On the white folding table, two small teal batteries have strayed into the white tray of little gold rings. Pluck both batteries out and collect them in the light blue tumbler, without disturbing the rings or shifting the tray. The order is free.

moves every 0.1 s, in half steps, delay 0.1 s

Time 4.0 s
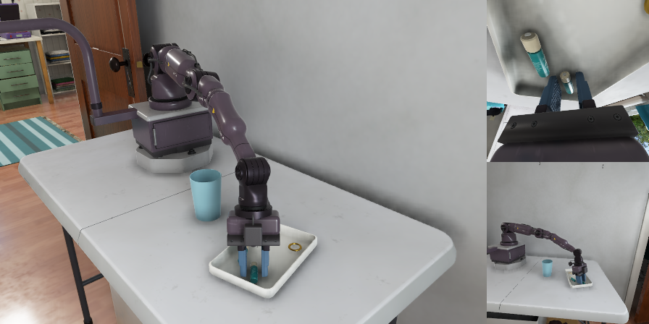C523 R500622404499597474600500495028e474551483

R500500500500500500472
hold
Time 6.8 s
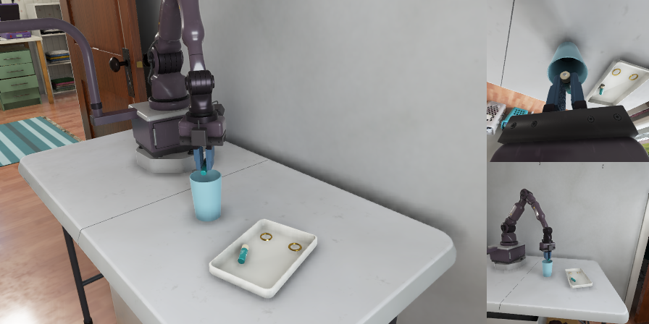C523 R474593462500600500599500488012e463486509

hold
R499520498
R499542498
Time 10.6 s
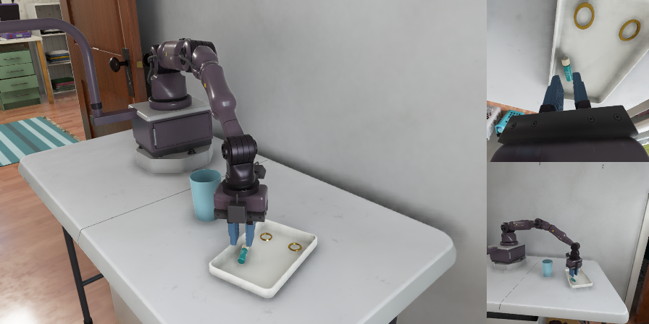C523 R495613418500600500598500481019e473534483

R501532502
R501538502
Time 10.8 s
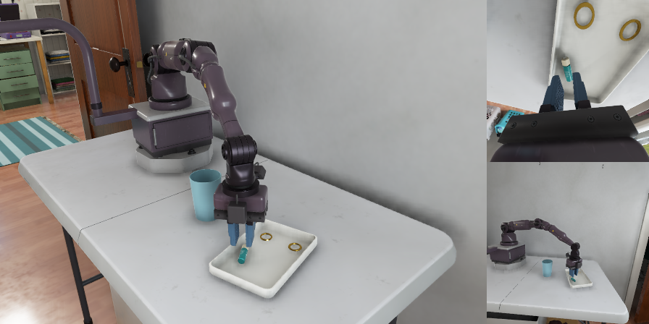C523 R495616418500600500598500481019e473537483

R502534499
R499528498
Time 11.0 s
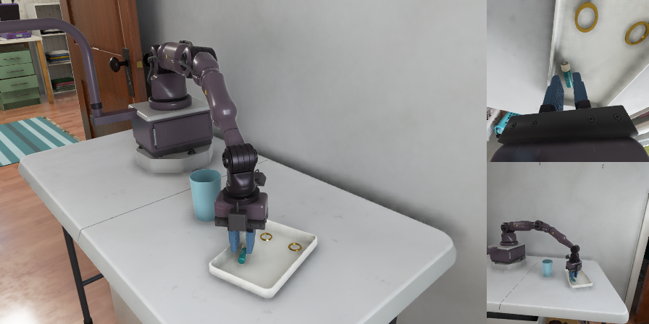C523 R495618418500600500598500481019e473538483

R500520500
R500510500
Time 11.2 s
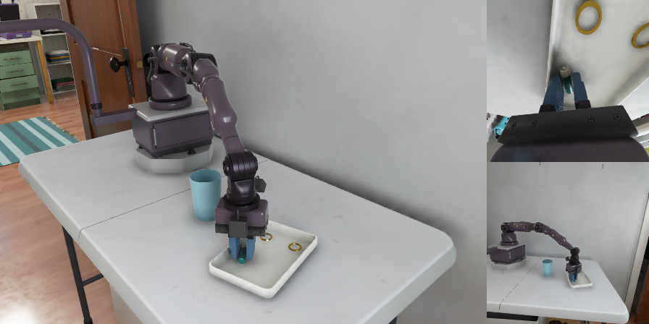C523 R495622418500600500598500481019e473542482

hold
hold
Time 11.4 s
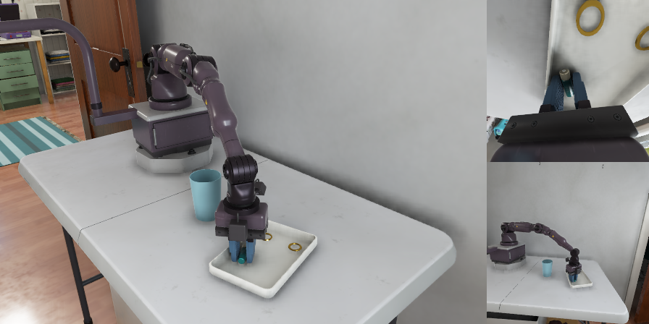C523 R495623418500600500598500481019e473542482

R500500500500502500481
hold
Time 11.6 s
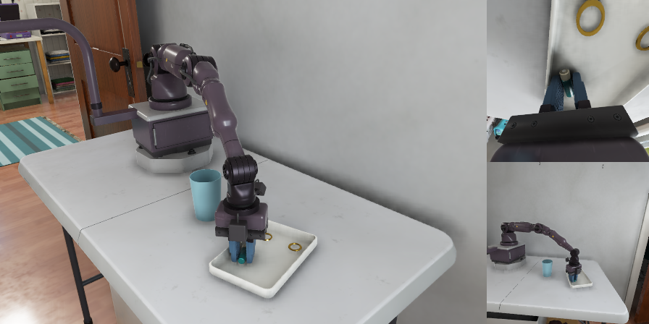C523 R495623418500600500598500481019e473542482

hold
hold
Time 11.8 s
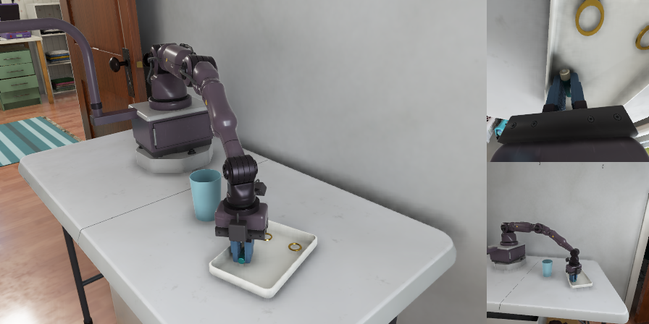C523 R495623418500600500598500480012e473542482

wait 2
R500480500
R498458501
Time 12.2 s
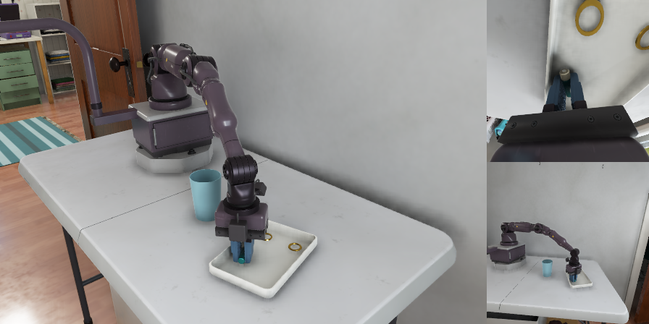C523 R495623418500600500598500480012e473542482

R495434509
R491420523
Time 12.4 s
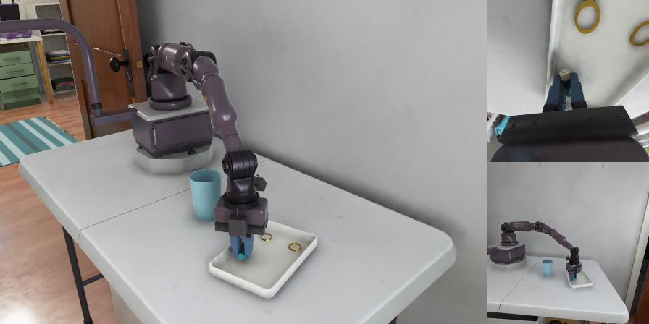C523 R495617418500600500598499480012e473534483

R481420542
R471430558
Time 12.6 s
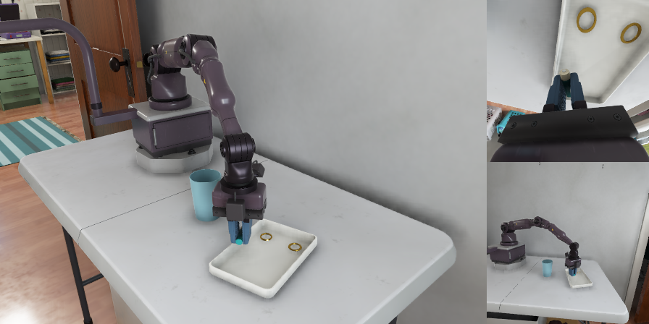C523 R494608421501600499598499480012e473522486

R465442571
R465454579
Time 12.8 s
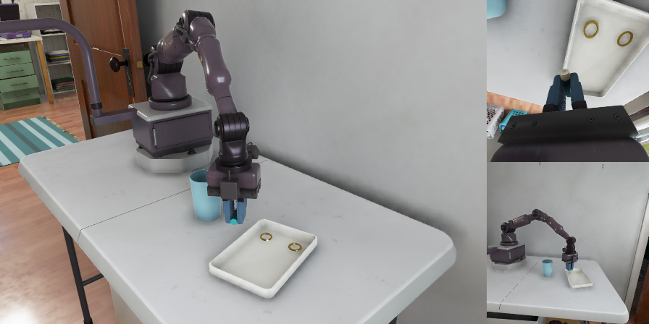C523 R490601428501600499598499480012e471510491

R460468586
R458476587
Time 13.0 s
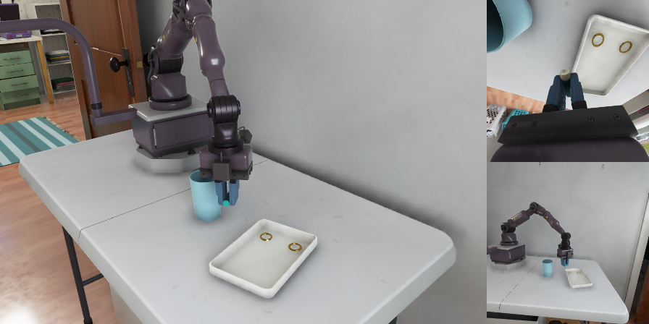C523 R486597437501600499598499480012e469501496

R458486587
R460494583
